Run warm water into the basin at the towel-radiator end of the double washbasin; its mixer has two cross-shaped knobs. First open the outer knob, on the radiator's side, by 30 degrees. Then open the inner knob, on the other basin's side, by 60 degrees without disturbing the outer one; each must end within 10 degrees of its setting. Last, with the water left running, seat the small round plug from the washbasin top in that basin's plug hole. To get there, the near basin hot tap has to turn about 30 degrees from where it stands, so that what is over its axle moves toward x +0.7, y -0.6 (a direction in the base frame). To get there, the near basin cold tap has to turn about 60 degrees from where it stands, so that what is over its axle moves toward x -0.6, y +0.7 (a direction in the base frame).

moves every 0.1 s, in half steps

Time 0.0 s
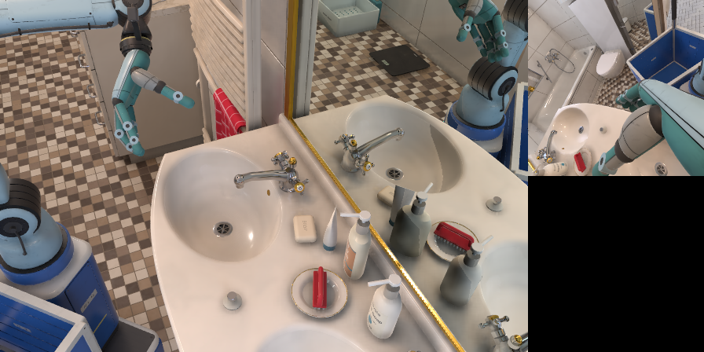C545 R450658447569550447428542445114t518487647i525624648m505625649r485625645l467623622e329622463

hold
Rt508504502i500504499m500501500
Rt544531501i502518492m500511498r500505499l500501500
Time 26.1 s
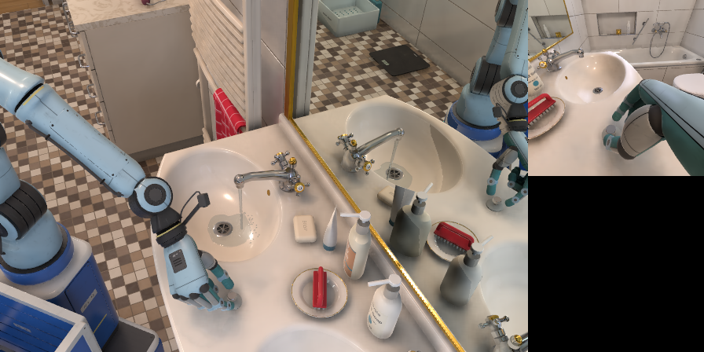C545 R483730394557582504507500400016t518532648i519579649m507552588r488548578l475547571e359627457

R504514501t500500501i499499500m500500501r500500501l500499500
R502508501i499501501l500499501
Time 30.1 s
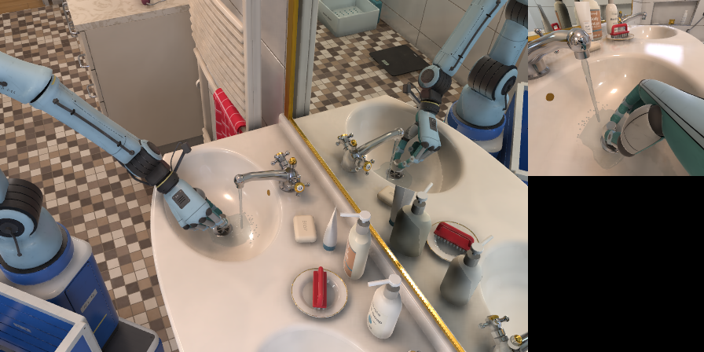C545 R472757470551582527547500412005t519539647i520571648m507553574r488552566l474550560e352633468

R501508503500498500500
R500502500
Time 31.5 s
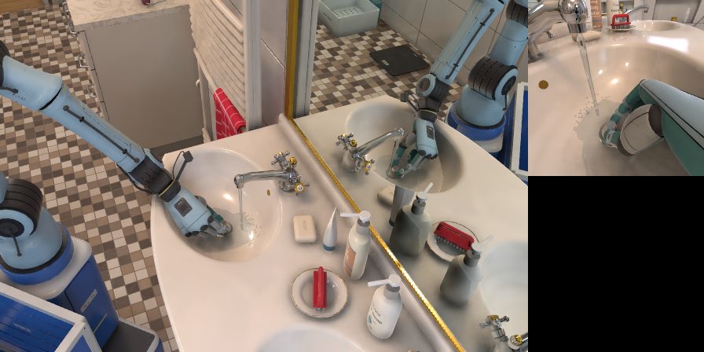C545 R472764470550583527547500412005t521539647i521571648m507553574r488552566l474550560e356636468

R497534501
hold
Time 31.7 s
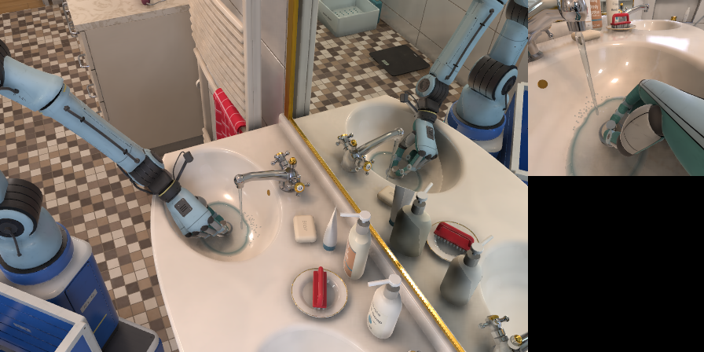C545 R472765470549583527547501412005t522539647i521570647m507553574r488552566l474550560e357636469

hold
hold
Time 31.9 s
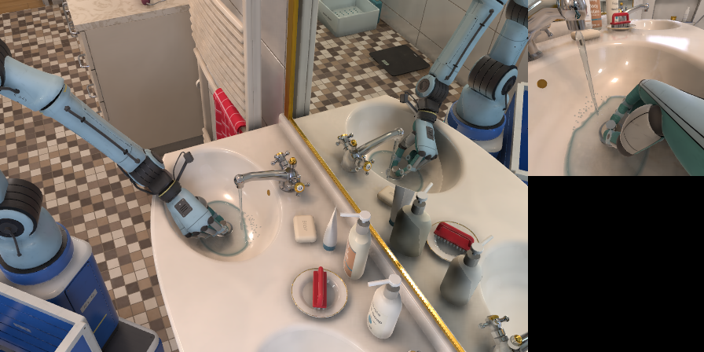C545 R472765470549583527547501412005t522539647i521570647m507553574r488552566l474550560e357636469

R497520501
R497512501
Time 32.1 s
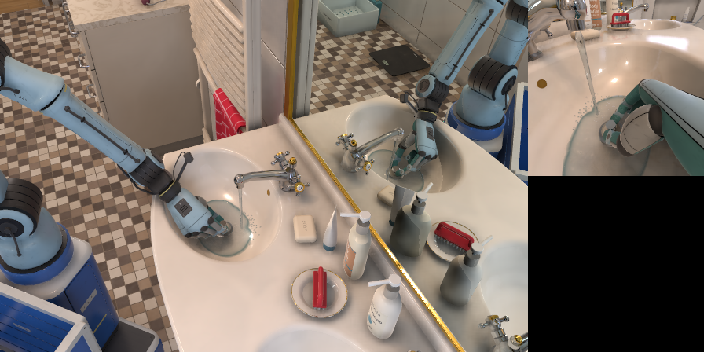C545 R472765470549583527547501412005t522539647i521570647m507553574r488552566l474550560e357636469

R497506501
R497500501t500522492i502480492
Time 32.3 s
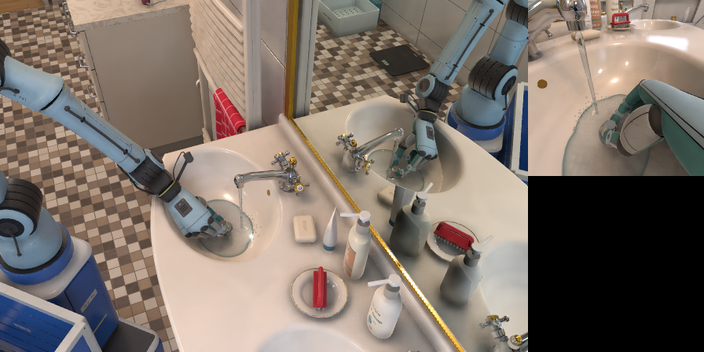C545 R472764470550583527547501412005t522539647i521570647m507553574r488552566l474550560e357636469

Rt500508498i500493498
Rt501500500i501500500
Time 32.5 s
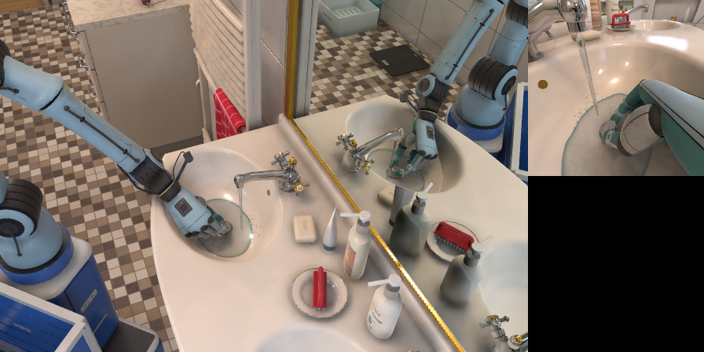C545 R472764470550583527547500412006t521538647i520571648m507553574r488552566l474550560e357636468

Rt501499500i501500500
Ri501500500
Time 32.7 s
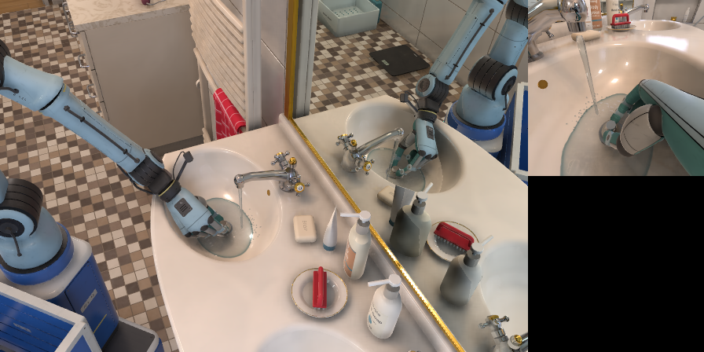C545 R472764470550583527547500412008t522537647i521572648m507553574r488552566l474550560e357636468

R497502501t500499500i500500499
Rt500497500i500502500
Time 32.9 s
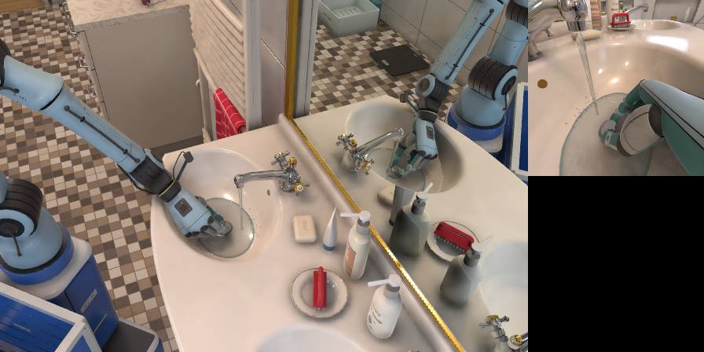C545 R472764470549583527547501412009t522536647i521573648m507553574r488552566l474550560e357636469

Rt500496500i500503500
Rt500497500i500503500
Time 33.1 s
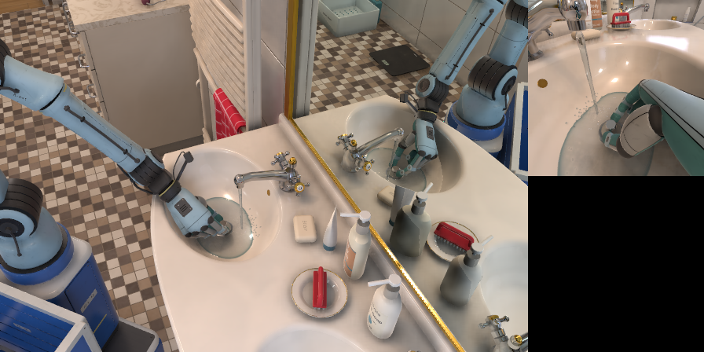C545 R472765470549583527547501412012t522534647i521574648m507553574r488552566l474550560e357636469

Ri499502500m500500501r500499501l500499501
R498496499t498496500i498505501m500499506r500498505l501498504
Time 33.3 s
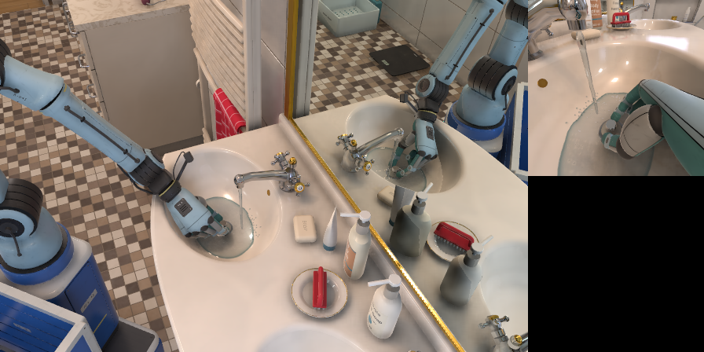C545 R472765470549583527547501412014t522533647i521576648m507553575r488551567l474549560e357636469

R496482499t497493500i498509501m500499507r500499504l500499504
R494464498t497490501i498512501m500500507r500498507l501498507
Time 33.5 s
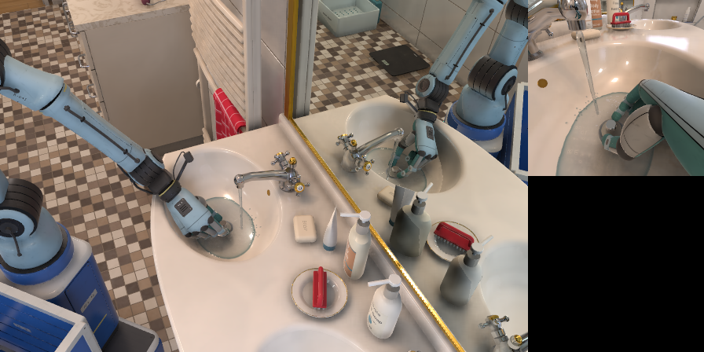C545 R472764470549583527547501412019t520530647i520581649m507552580r488550570l474548564e357636468

R493444496t498490501i499511501m500500507r500500505
R492430491t499498500i499502500m500499506l500500503
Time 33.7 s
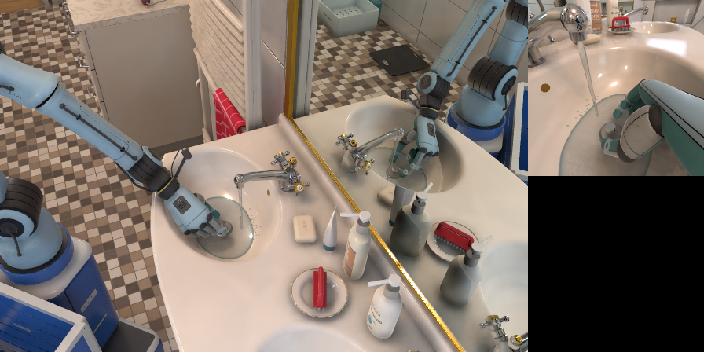C545 R471761470550582527547500412030t519523648i519589649m507552584r488549574l474547568e354635468

R494418479t499498500i499502500m500499504r500500502l500500502
R494410465t499496500i499504500m500500502r500500502l501500502
